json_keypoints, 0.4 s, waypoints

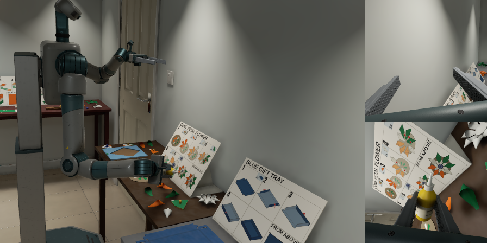R 486 -415 117, 71 59 -38, -21 -35 -91, 37. L 585 58 593, 66 -75 -7, -75 -66 3, 128. Camera -122 -1799 758, 42 87 -25, 91 -41 7
{"right": {"points": [400.5, -485.2, 163.2, 492.1, -405.2, 143.0, 480.2, -424.8, 91.1]}, "left": {"points": [506.2, 148.0, 601.7, 529.9, 9.2, 595.1, 640.7, 107.2, 591.1]}}

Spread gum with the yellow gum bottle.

{"right": {"points": [393.9, -384.4, 163.0, 481.4, -305.2, 130.9, 447.9, -296.0, 97.9]}, "left": {"points": [506.3, 148.4, 601.7, 530.0, 9.6, 595.1, 640.8, 107.5, 591.2]}}
